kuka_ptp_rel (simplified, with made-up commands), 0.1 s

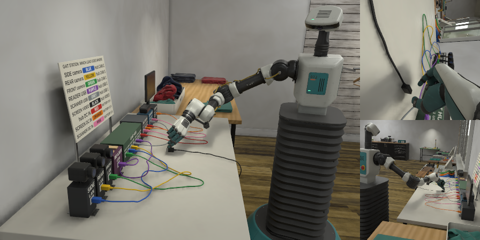R joints -2 62 92 31 -37 -17, 491 -618 841, 24 -62 -75, 93 37 0, 17, tips 15 24 124, 15 69 125, 7 44 74, -10 40 66, -21 39 60. Torso joints 283. Base. Camera 1624 -132 1325, -89 -35 -28, -37 93 2

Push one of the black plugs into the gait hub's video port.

PTP_REL {A1 -0.31, A2 -0.21, A3 0.21, A4 -0.56, A5 0.08, A6 0.42}
GRIP(16.9)
